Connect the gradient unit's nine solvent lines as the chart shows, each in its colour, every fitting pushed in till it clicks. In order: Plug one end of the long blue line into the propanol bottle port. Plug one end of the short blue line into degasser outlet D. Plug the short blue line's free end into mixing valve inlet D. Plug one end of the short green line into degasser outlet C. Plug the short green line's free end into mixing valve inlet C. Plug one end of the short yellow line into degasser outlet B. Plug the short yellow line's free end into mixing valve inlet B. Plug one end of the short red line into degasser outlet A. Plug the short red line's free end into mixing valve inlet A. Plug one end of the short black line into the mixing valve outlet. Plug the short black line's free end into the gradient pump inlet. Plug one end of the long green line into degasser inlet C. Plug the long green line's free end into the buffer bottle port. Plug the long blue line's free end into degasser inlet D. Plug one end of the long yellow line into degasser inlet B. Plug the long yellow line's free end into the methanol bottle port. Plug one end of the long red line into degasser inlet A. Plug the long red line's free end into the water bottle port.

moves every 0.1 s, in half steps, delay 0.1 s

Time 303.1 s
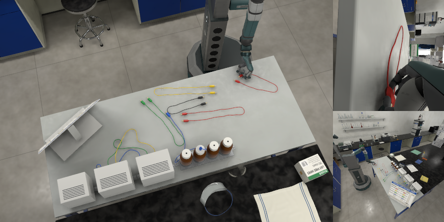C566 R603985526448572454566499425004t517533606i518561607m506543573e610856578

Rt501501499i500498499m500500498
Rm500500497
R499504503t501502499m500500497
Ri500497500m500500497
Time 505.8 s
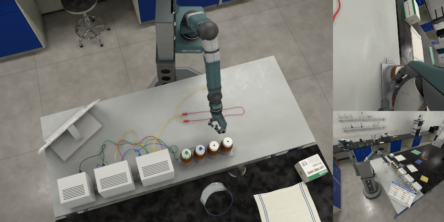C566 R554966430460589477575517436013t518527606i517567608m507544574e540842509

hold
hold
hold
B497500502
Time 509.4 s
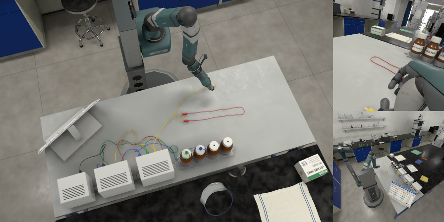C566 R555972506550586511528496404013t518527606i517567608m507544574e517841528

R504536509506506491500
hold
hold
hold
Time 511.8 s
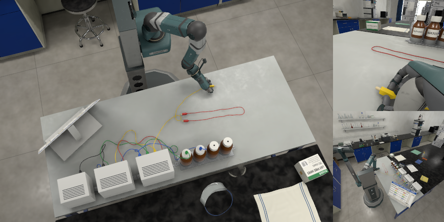C566 R557986509557581513522500402004t519533605i518559606m507544571e528858522

hold
Rt500504499m500500497
R500504502t500506498i501494499m500500497
R500496502t500513494i502488495m500500497
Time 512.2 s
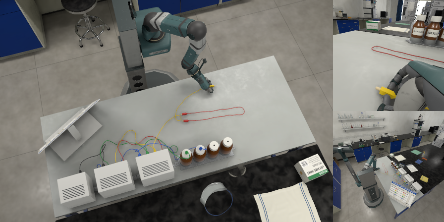C566 R557986509557581513522500402003t519534605i518560606m507544568e528858522

R500484502t501519489i503483490
R500468500500500500500t502517490i503485491m500501498
R499456496498498500500t502515492i502487494m500501498
R503444483489492506500t502511495i501491496m500501497
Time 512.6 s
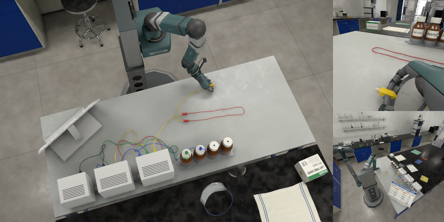C566 R557983509557581513522500402002t517534606i519558606m507544564e526854523

R507436466478484513500t502510495i499492497
R509430443469480518500i497492496m500500499
R512428426466480521500i499492496
R513430414464480522500
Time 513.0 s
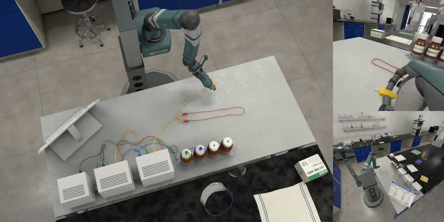C566 R558970502549587506531489406003t517534607i520558607m507545562e517841528

R512436410462480524500t502512493i501490495m500500501
R512440406462480526500t502514492i502489494
R513442403462480526500t503516491i503487493
R513446403463480528500t503518489i503485491
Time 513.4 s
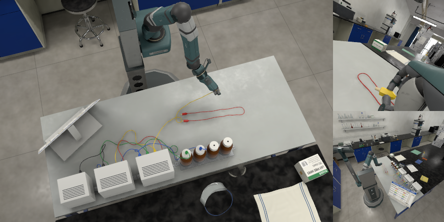C566 R560957483534593489548472417003t518534606i518558607m507545562e507833531

R513450402463480528500t503520488i504484490
R513452402463480528500t503521487i504483489
R510454400461480530500
R510456400462480532500
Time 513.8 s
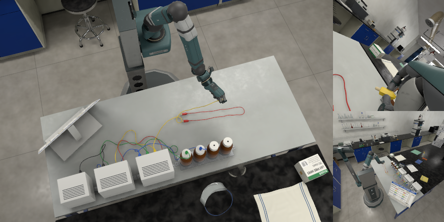C566 R563945460517592465568463437003t518534606i518558607m507545563e503831529

R512458400464480532500
R512462400464482532500
R512464398464482532500
R512468398462482534500
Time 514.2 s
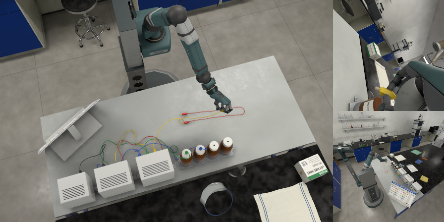C566 R565936438503582443584468457002t518534606i518558607m507545563e503835524

R514470395462482536500
R512476396464484536500
R512486396464484536500
R512504408468486531500
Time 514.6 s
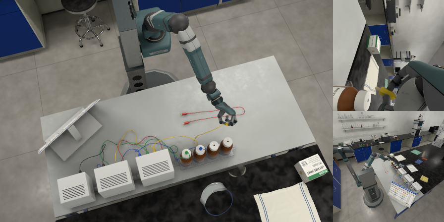C566 R567930418493567426594480473002t518534606i518558607m507545563e505841518

R510522427473488526500
R506538458481492518500
R501544485489496508500
R500532500496498503500t503519488i504484490
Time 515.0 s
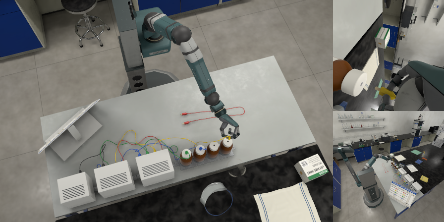C566 R569933402488550414599495484002t518534606i518558607m507545563e508852509

Rt502515491i502487493m500500499
Rt502511494i502491496m500500498
Rt501510495i499492496m500500499
Rt503510494i496491495
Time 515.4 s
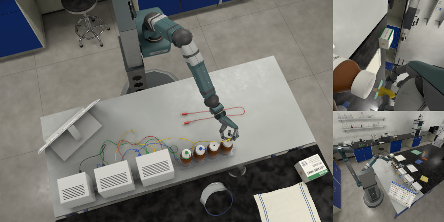C566 R569937402488548413599496485003t518534607i524558608m507545562e509854508

R500500500i500492496m500500501
hold
hold
hold
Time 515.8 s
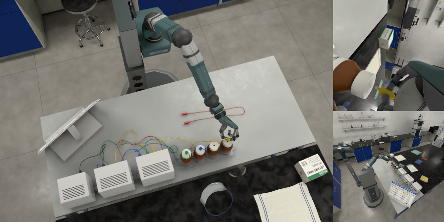C566 R569937402488548413599496485003t520534606i519558607m507545562e509854508

hold
R502502502498496511500
R502506502498492521500
R502508502499494516500
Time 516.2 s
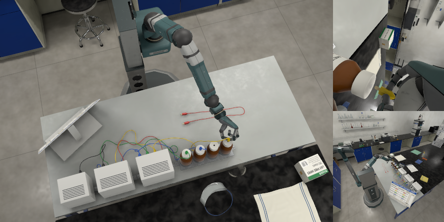C566 R569937402488547413599501487003t520534606i520558607m507545562e509855508

R500510502
R500510502500500502500
R500510500
R500506500
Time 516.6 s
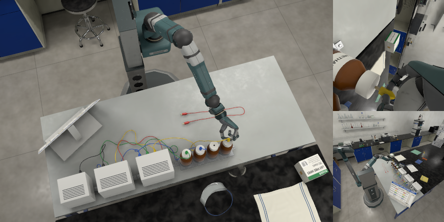C566 R569939402487546412599506489003t520534606i520558607m507545562e509855508

hold
hold
R500506500498500498500
R498510500495500497500
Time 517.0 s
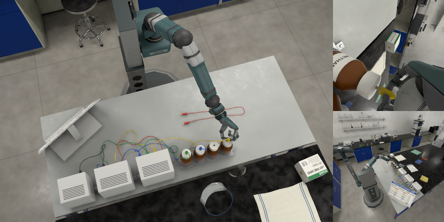C566 R569940402487546412599506489003t519534606i520558607m507545562e510856508

R498514500495500497500t502512494i501490495
R498514500497502496500t502514493i501488493
R498516498499502496500t503516491i502486492
R500514498t503518490i503485491
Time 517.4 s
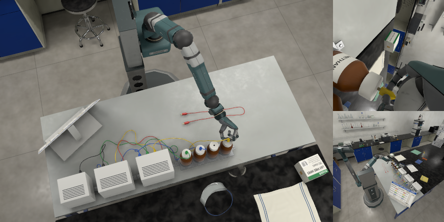C566 R569941402488544411599503488003t518534606i518558607m507545562e510857507

R500514498501502496500t504520488i504484490
R500516498i504483489
R500518498
R500520500500500500500
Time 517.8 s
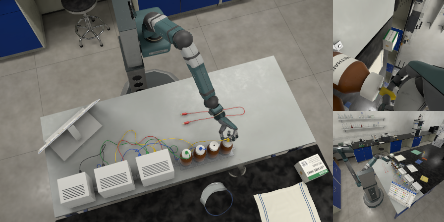C566 R569941402488545411599500487002t518534606i518558607m507545562e510857507

R500522500
hold
R500522498t503520488i504482489
hold
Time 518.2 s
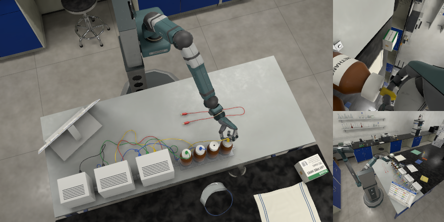C566 R569942402489544411599499487002t518534606i518558607m507545562e510858506

hold
hold
hold
R500506500
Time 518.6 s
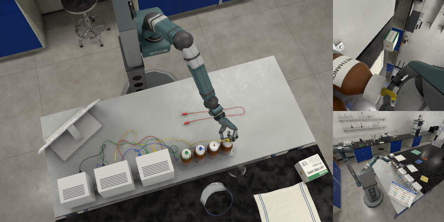C566 R569943402489545411599500487002t517535606i518558607m507545562e510858506

R500500500
R500498500
R500498500
hold
R500500500t502515491i503486491
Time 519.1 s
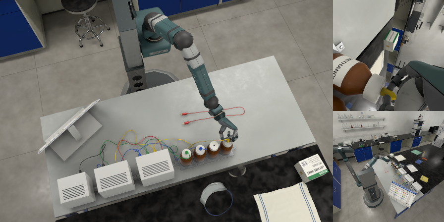C566 R569943402488545411599500487002t517534606i519558607m507545562e510858507

Rt501506498i501495498
Rt500499500i500501500
Rt500497500i499503500
Rt500495500i499505500
Rt500494501i499506500m500499505
Rt500497500m500499506
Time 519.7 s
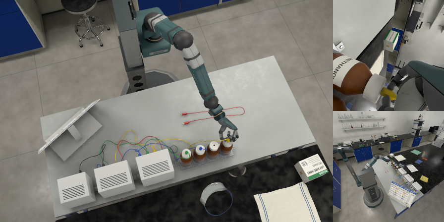C566 R569943402488545411599500487009t517530606i518562608m507545562e510858506

Ri500502500m500500506
Rm499500506
Rm499500505
Ri500499500m500499504
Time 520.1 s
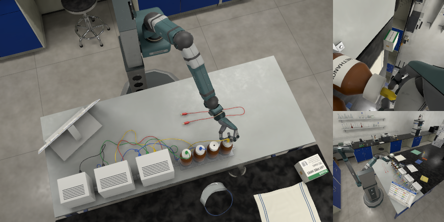C566 R569943402488545411599500487012t517528606i518566608m506544572e510858506

Rm500500502
Rm500500502
R501498504t500498500i500502500m500500501
R502490520500498500500
R504480542502496498500t500499500
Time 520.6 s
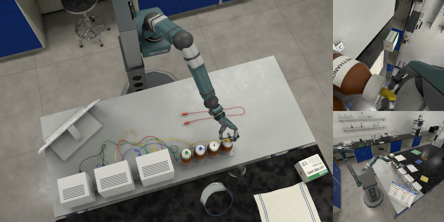C566 R569942404489545411599500488013t517527606i518567608m506544574e510856507

R499474564509500494500
R486476574520504488500
R462488575529512482500
R441504573536520478500
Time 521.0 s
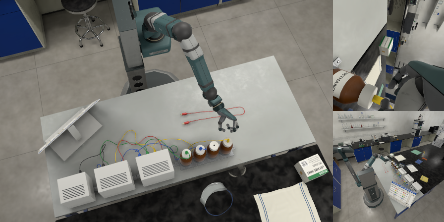C566 R566938418491556417599493484014t517527606i518567608m506544574e507845515

R428520566540526478500
R422530559540530478500
R417536552540534478500
R415540546540536478500
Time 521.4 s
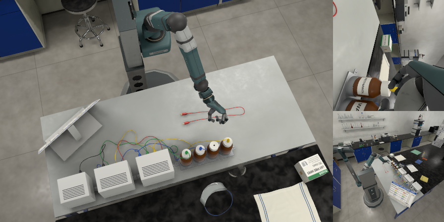C566 R553943431488575435593486466014t517527606i518567608m506544574e502838519

R415542542538538478500
R415546542536540478500
R414552538536542478500
R415556535534544479500
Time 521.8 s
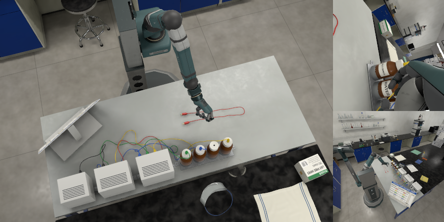C566 R534955442487593465574485434014t517527606i518567608m506544574e495835519

R420558530533544479500
R426562529531544480500
R435566523529542482500
R446566517524538485500
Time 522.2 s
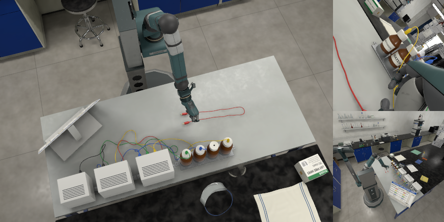C566 R519968449495599489547493412014t517527606i518567608m506544574e491838514

R465566509518528488500
R480560504513520491500
R492538500
R496514499
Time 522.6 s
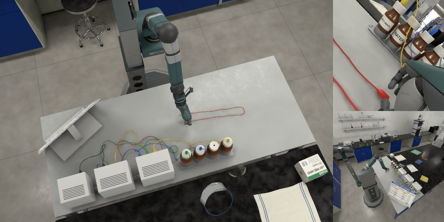C566 R515979451500600500532500405014t517527606i518567608m506544574e491845507

hold
hold
R504506487
R505514476502500502500
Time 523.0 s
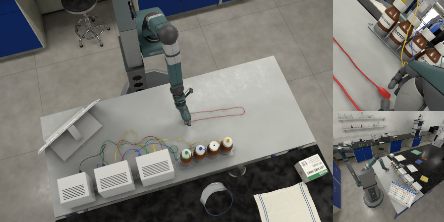C566 R515980451500600499533499405014t517527606i518567608m506544574e491845507

R504526481
R502530491
R502526500
R500520500t500505500i500495500
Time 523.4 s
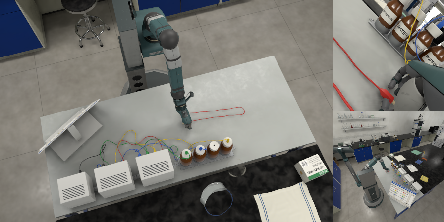C566 R515985448500600501533501405014t517527606i518567608m506544574e492849504

R500510500
Ri500495500
Ri500496501
Rt500501500i500496501
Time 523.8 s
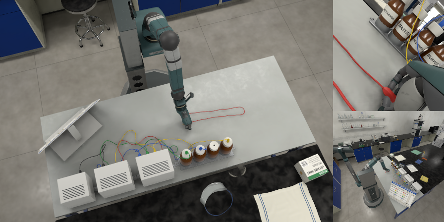C566 R516986447500600500533500405007t517531606i518562607m506544574e493851502

Rt500502500i500496501
Rt500499500i500499500
Rt501501499i501498499m500500497
R499506504500498502500
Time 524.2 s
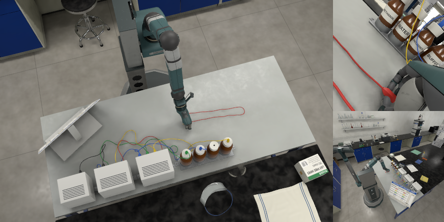C566 R516986447500600500533500405006t517531606i518560607m506544574e493851503

R499504504496484511500t501504498i501497499m500500497
R500502502492468522500t500503499i500497500m500500497
R500502502487458527500m500500497
R502502502485458527500m500500497
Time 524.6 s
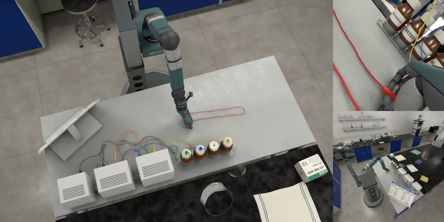C566 R515986447488599493550500413004t518533606i518560607m506544569e493851503

R502504502483458526500m500500497
R500504502479458527500
R501504504477460525500m500500497
R501504504475462526500
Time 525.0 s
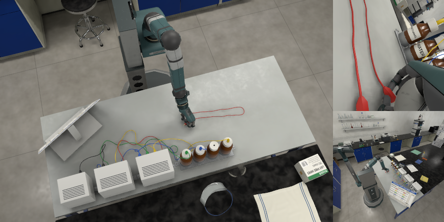C566 R515985446477594476570499429004t518533606i518560607m506544566e495851503

R501504504472464524500
R498506502468466525500t500502499i500497499m500501500
R498506502466468523500
R499506504466472521500
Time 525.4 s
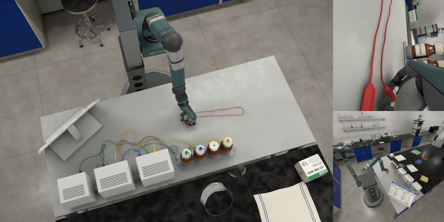C566 R515985446471580447587499451003t518534605i518559607m506545565e497855502

R500504502476482513500t500500501i500499500m500499500
Rt500498500i500501500
R498504500498498502500t500496501i499504500
R498504500t500496501
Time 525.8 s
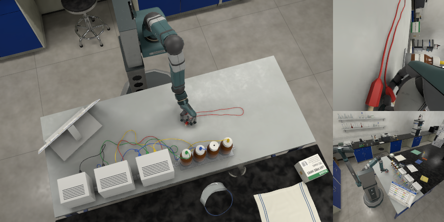C566 R515985446471572437591500458004t517533605i518560606m506544565e498857501

Rt500497501
Rt500503501i500497502m500500510
Rt501504501i500497502
Ri500497502
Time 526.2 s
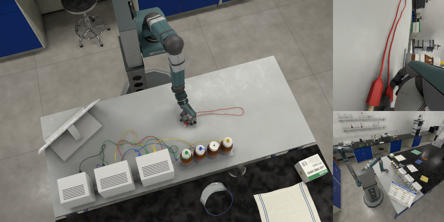C566 R515985446471572437591500458004t517532606i518560607m506543572e498857501

Rt501500500i500501500
Rt501502499i500498499m500500498
Rt501502498m500500497
Rt501503499i500497499m500500497
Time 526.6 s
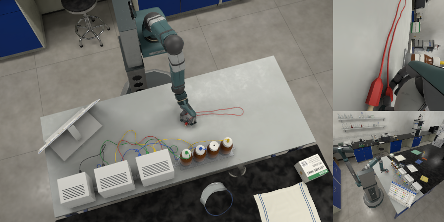C566 R515985445471572437591500458004t517533606i518560607m506544572e498857501

Rm500500497
Rm500500497
hold
Rm500500497
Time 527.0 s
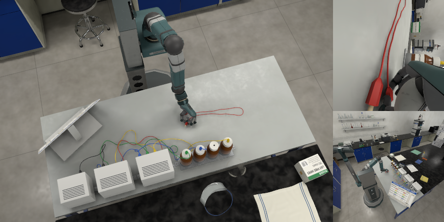C566 R515985445471572437591500458003t517534606i518560607m507544569e498857501

Rt501504499i501495499m500500497
R500494502t502511495i502489495m500501498
R500484502t503517491i504484491m500501498
R500468500t502518489i503484490m500501498
R498458498501498504500t502515492i503488493m500500497
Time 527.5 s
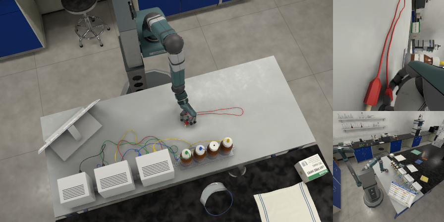C566 R515983446471572437591500458003t518533606i518559607m507544566e498855501

R488446492503492516500t501510495i502492496m500500497
R474440485506486529500t501509495m500501498
R453440471510480541500
R432446457514478548500
